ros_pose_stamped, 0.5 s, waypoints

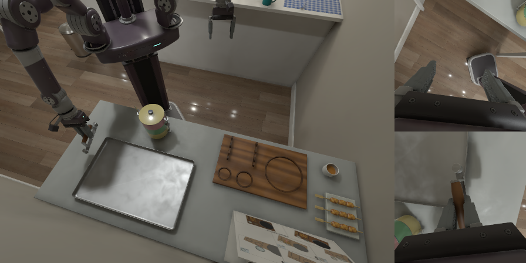R 384 -406 135, 31 0 -95, -50 -85 -16, 19. L 276 367 322, 28 -15 -95, -41 -91 2, 94. Base. Camera 976 -122 890, -43 21 -88, 46 89 -1
right_pose: {position: {x: 0.3837, y: -0.4056, z: 0.1355}, orientation: {x: -0.951, y: 0.267, z: -0.150, w: 0.041}}
right_gripper: {position: 0.0188}
left_pose: {position: {x: 0.2762, y: 0.3667, z: 0.3223}, orientation: {x: 0.965, y: -0.207, z: 0.157, w: 0.043}}
left_gripper: {position: 0.0940}
base: {forward: 0.0000, left: 0.0000, turn_left: 0.000}

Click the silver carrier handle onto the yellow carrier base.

right_pose: {position: {x: 0.3990, y: -0.2896, z: 0.1855}, orientation: {x: -0.987, y: -0.002, z: -0.130, w: 0.090}}
right_gripper: {position: 0.0001}
left_pose: {position: {x: 0.2763, y: 0.3674, z: 0.3223}, orientation: {x: 0.965, y: -0.207, z: 0.157, w: 0.044}}
base: {forward: -0.0004, left: -0.0005, turn_left: 0.000}
